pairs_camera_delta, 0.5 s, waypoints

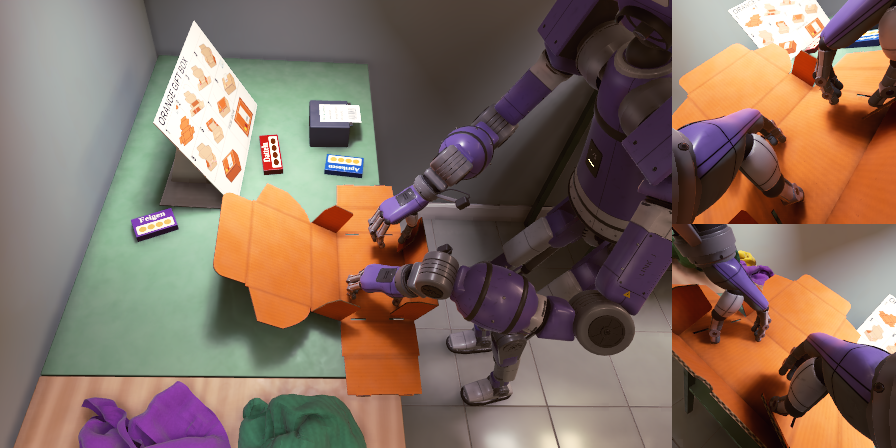R 130 38 1186, -12 72 69, -95 12 -29, 35, tips 16 22 124, 21 72 125, 4 72 125, -13 73 122. L 92 154 1124, -2 55 83, 91 35 -21, 75, tips 16 -4 125, 21 -92 126, 4 -96 124, -12 -94 122. Base. Camera 1773, 6 -64 -77

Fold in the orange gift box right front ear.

R: position x=+1 y=+1 z=+0 grip=+2 thumb thumb_x=+0 thumb_y=-1 thumb_z=+0 index index_x=+0 index_y=+0 index_z=+0 middle middle_x=+0 middle_y=+0 middle_z=+0 ring ring_x=+0 ring_y=+0 ring_z=+0 | L: position x=+4 y=+8 z=+8 rotation rx=-0.1 ry=+1.1 rz=-0.8 grip=+1 thumb thumb_x=-1 thumb_y=+1 thumb_z=+0 index index_x=+0 index_y=+0 index_z=+0 middle middle_x=+0 middle_y=+3 middle_z=+1 ring ring_x=+0 ring_y=+0 ring_z=+0 | base forward=+0 left=+0 turn_left=+0.0
